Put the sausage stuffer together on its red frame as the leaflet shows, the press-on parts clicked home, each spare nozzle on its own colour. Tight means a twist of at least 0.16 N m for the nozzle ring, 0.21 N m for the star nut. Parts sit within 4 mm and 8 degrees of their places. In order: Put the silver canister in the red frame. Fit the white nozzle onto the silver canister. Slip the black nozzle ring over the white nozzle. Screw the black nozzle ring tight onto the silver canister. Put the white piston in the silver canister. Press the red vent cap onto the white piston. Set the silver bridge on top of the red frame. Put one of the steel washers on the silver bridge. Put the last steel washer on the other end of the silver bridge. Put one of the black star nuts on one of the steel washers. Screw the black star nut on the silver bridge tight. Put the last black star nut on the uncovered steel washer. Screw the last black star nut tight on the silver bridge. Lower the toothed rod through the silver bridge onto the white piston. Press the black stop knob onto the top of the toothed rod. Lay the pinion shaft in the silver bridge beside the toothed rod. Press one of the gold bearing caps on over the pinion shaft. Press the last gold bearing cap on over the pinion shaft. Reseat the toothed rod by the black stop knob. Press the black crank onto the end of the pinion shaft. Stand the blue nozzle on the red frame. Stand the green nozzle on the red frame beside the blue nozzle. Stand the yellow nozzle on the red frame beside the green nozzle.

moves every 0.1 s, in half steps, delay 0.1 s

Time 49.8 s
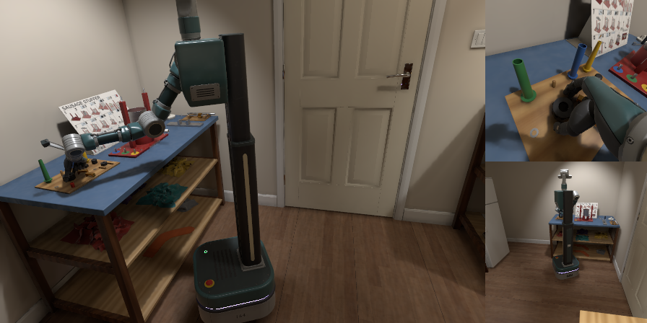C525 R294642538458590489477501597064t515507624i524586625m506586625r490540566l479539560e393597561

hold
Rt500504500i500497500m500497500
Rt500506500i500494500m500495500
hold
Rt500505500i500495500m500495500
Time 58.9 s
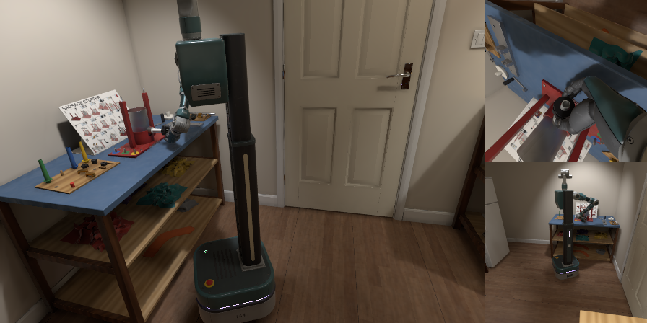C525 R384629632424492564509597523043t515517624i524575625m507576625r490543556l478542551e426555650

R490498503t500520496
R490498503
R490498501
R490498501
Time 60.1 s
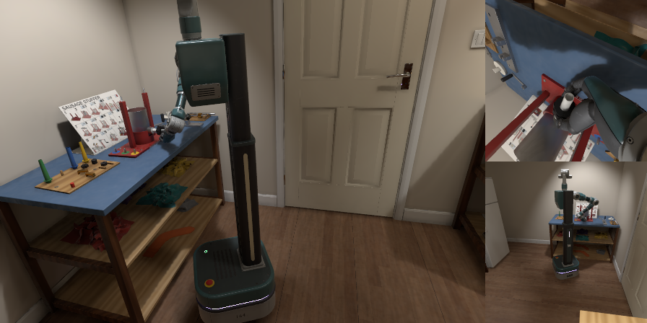C525 R377629634424491564509597523043t513517624i524575625m507576625r490543556l478542551e425554650

R490498501
R490498501
R490498503
R490498503
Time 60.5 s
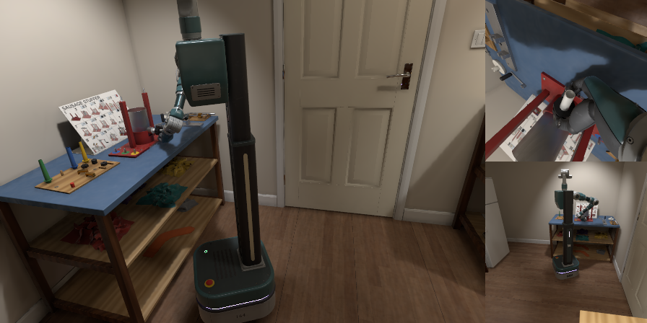C525 R374629635424492564509597523043t515517624i524575625m507576625r490543556l478542551e425554650

R490498503
R490500501
R490500501
R492498501
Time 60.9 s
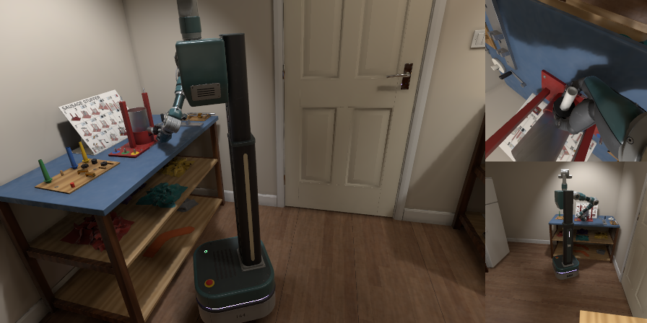C525 R372629636424492564509597523043t515517624i524575625m507576625r490543556l478542551e424553650

R492498501
R490498501
R490500501
R490500503
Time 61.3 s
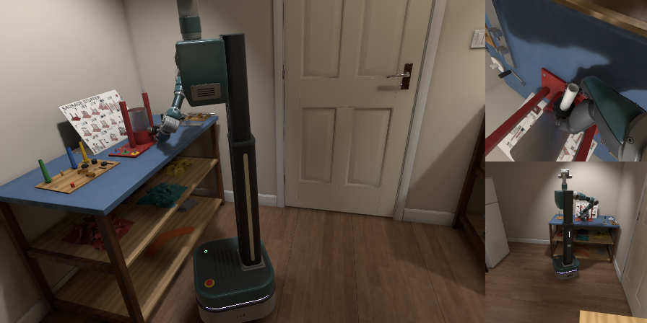C525 R370629636424492564509597523043t515517624i524575625m507576625r490543556l478542551e424553650

R490498503
R490498503
R488498502
R501498497
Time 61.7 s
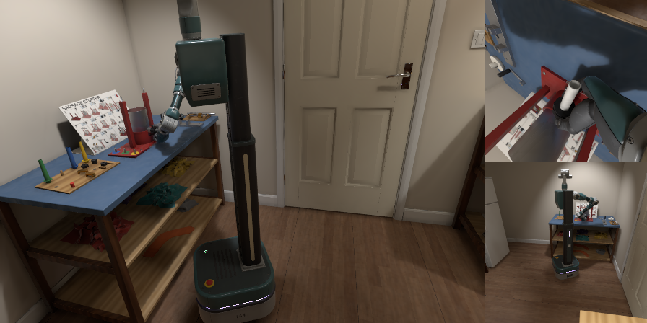C525 R368630637424492564509597523043t515517624i524575625m507576625r490543556l478542551e424553649

hold
hold
hold
hold
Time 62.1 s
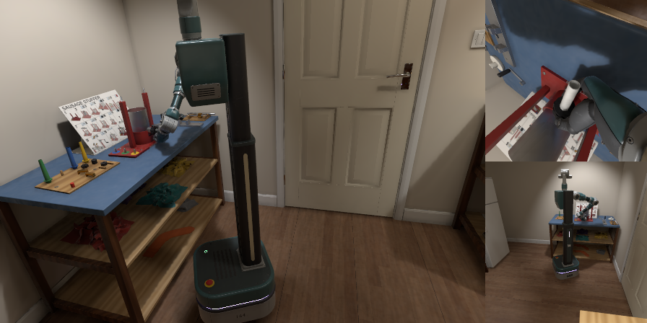C525 R368630637424492564509597523043t515517624i524575625m507576625r490543556l478542551e424553649

hold
R508498498
R513498496t500520496
R513498496
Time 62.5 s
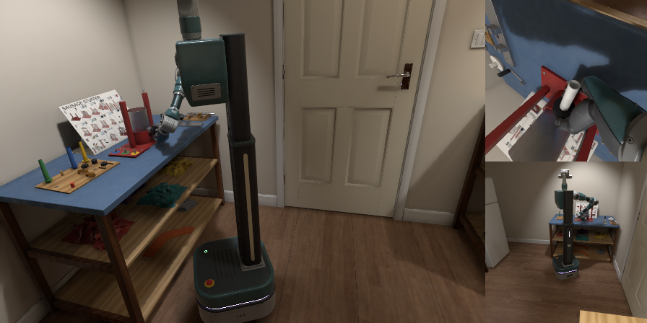C525 R368629637424492564509597523043t515517624i524575625m507576625r490543556l478542551e424553649

hold
hold
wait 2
R501500497
hold
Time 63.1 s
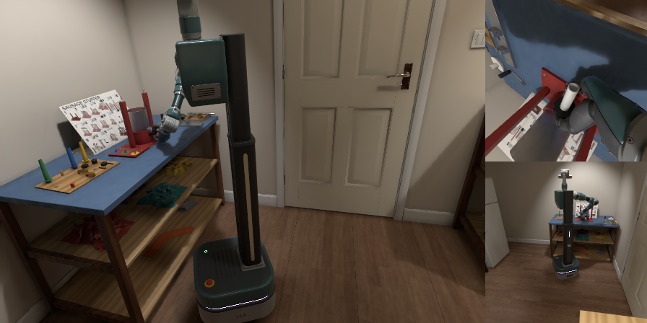C525 R370629637424492564509597523043t514517624i524575625m507576625r490543556l478542551e424553650

R501500497
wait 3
R501498497501500502500
R500498500501500504500
R500498500501500504500
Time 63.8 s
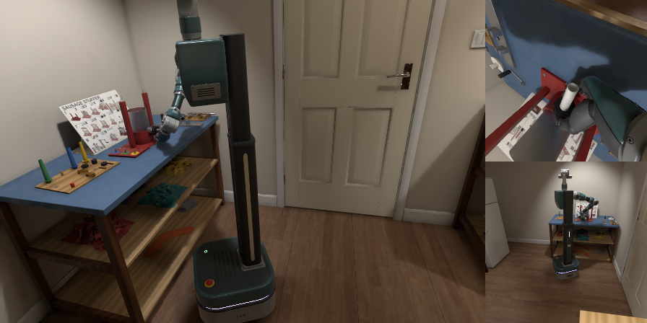C525 R370629636424491564509597523043t514517624i524575625m507576625r490543556l478542551e424554649

hold
R500498500
R494498502
R490498503
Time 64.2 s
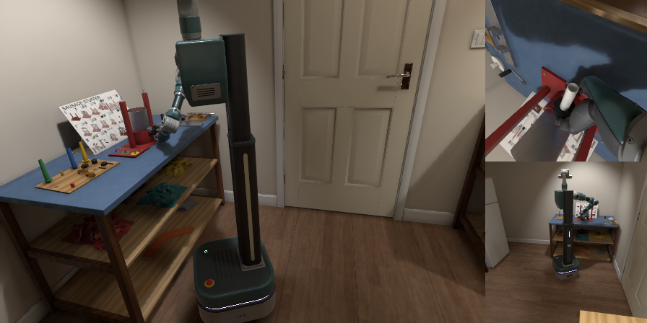C525 R369629637424490564507597524043t514517624i524575625m507576625r490543556l478542551e424554649

R490498501
R490498501
R490498501
R494498500
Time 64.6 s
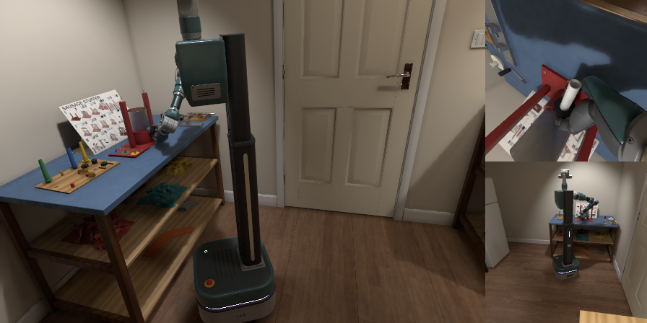C525 R367629637424490564507597524043t514517624i524575625m507576625r490543556l478542551e424554649

R496498499
hold
hold
R496496499479500507500t502521496
R496494501454500514500
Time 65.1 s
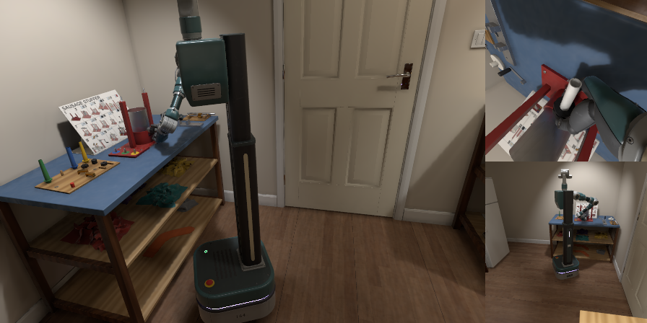C525 R367629638424490564507597524043t514517624i524575625m507576625r490543556l478542551e424554649

R496494501433500521500
R496492501422500525500
R494492502418500526500
R495492504418500526500
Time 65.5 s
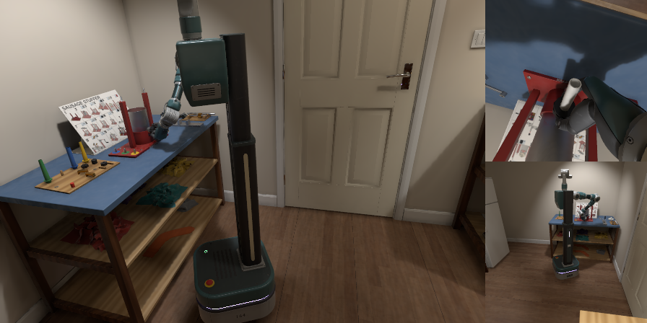C525 R367629637424508565494598481043t514517624i524575625m507576624r490543556l478542551e426537653

R495492504426498523500
R495494504435498520500
R495494506439500519500
R495496506439500519500
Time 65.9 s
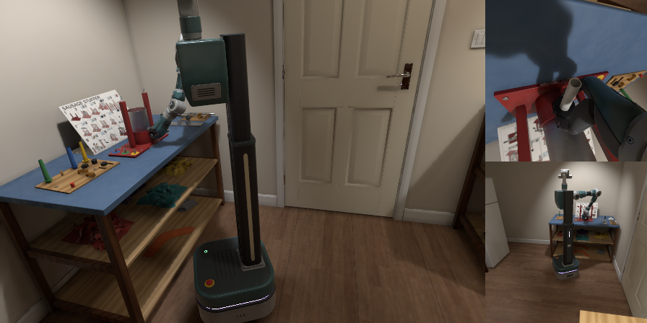C525 R366629638421528555479572434043t515517624i524575625m507576624r490543556l478542551e428521653

R495496506439500519500
R495498506437500520500
R496498508429500522500
R496498508422500525500
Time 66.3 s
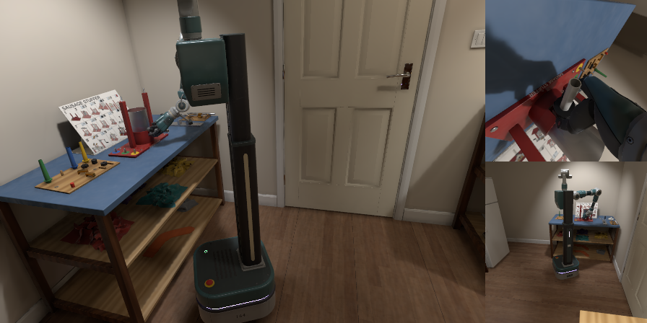C525 R366629638417538540472534410043t514518624i524575625m507576624r490543556l478542551e429520653

R496500508416498526500
R497500505418498526500
R497502505429500522500
R497502503447502517500t502514498i499492499m499493499
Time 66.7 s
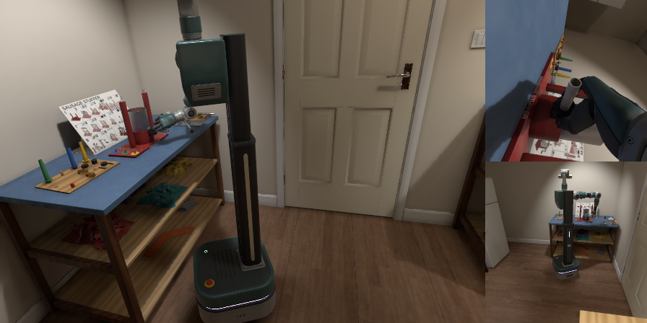C525 R366629638410540516472474408043t515518624i524575625m507576624r490543556l478542551e428533654

R496500501471502509500t500503500i500498500m500498500
R496500501493502504500t500499500i500501500m500501500
R496500501503500501500t500499500i500502500m500501500
R496500499510500497500t500498500i500502500m500502500
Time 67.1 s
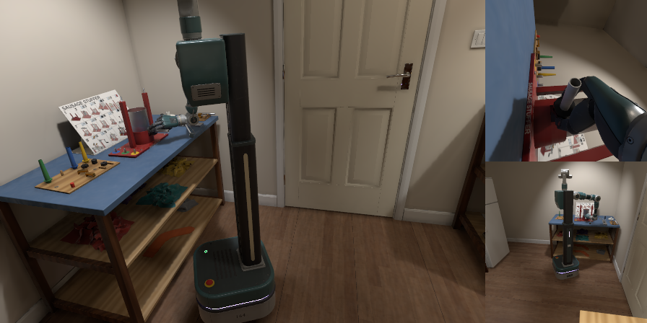C525 R366629639407535507475450417046t514517624i524576625m507578625r490543556l478542551e428542653

R497498497529500491500t500498500i500502500m500502500
R501496496550500484500t500496500i500503500m500504500
R502496493569500478500
R500496492578502475500t500497500m500501500r500500501l500500501
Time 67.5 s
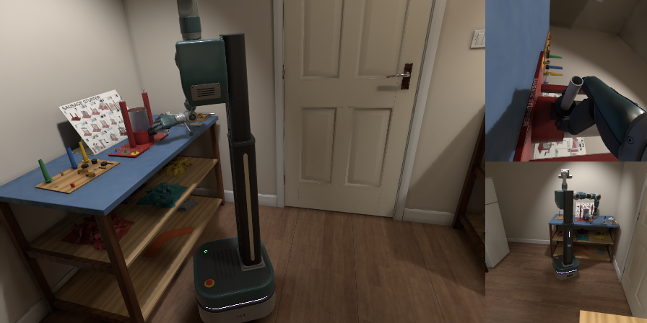C525 R365629639409539515472469409051t514514624i524579625m507581625r490543556l478542551e428535654

R499498492580500475500m500499500r500498504l500498504
R500498494578500475500i499501500r500499503l501497504e512456498
R500498494572500477500t501500500r500498506l500499503
R501500491567498479500r500499504l501498503
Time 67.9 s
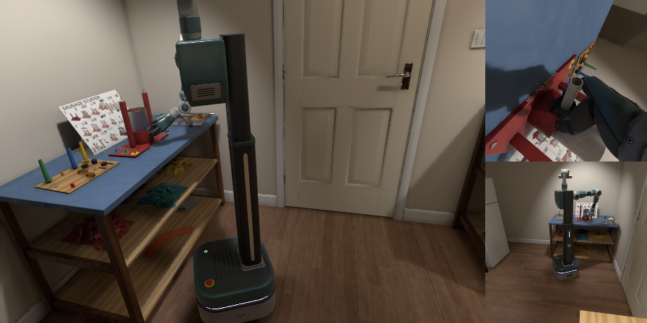C525 R365629639417539539471528409055t514511624i524581625m507582625r490542559l478540554e429521654

R502500493563498480500r500500504l501498503e487498498
R500502494561500481500m499501500r500500502l501499503
R500504494563500480500r500500502e474526498
R498504494567500479500r500500502
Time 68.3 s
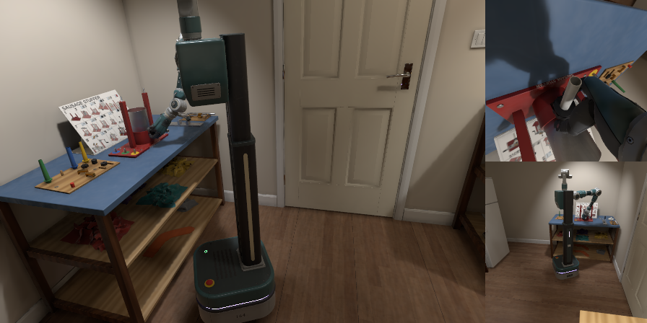C525 R366629638421529555478570432055t515511624i523582625m507581625r490541564l479538557e428521653

R503506497574502477500r500500502l500500501
R503504497578502475500
R504504499582502474500
R502504499579502477500t500505500i500495500m500496500l500501501
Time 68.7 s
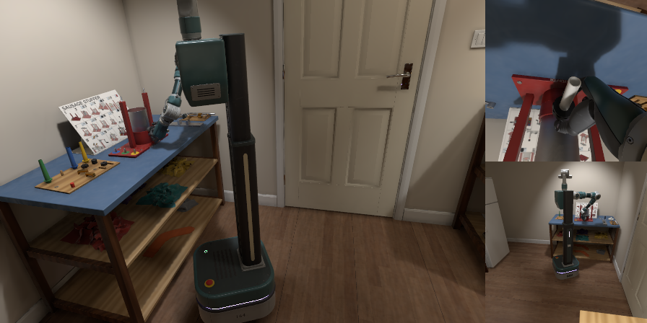C525 R366629637425510565492597476056t515511624i523582625m506582625r490541566l479538559e426536653

R501504497569502480500
R501502497548502487500t500505500i500495500m500496500
R501500497523500495500t500499500i500495500m500496500
Ri501500500m500496500
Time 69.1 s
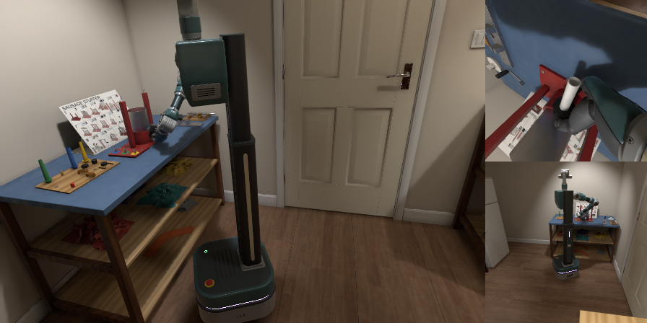C525 R366629638425490566507597523048t515515624i523577625m506578625r490541566l479539560e427557649

Ri500501500m500496501
Rt500508499i500497499m500498499r500500499l500500499
Rt501517498i499492499m500494498r500500497l500500497
R499498498496500501500t501523496i499489498m500491497l501500497
